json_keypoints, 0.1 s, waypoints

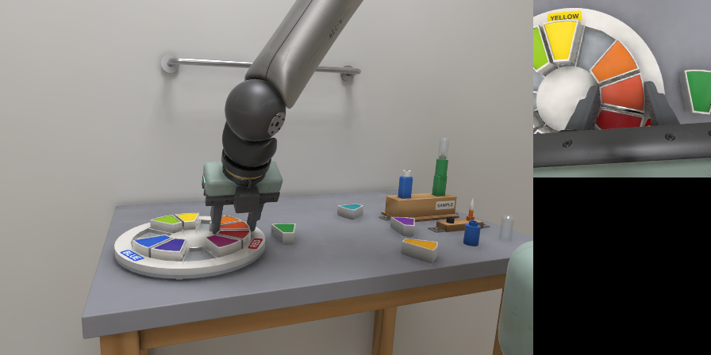R 505 324 816, 54 0 -84, 1 -100 0, 50. Camera -70 452 1009, 94 -30 -19, -30 -95 2
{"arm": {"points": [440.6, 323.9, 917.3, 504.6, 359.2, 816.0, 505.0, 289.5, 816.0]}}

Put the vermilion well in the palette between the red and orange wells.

{"arm": {"points": [441.2, 323.7, 917.3, 504.3, 368.2, 815.5, 505.5, 280.4, 815.7]}}
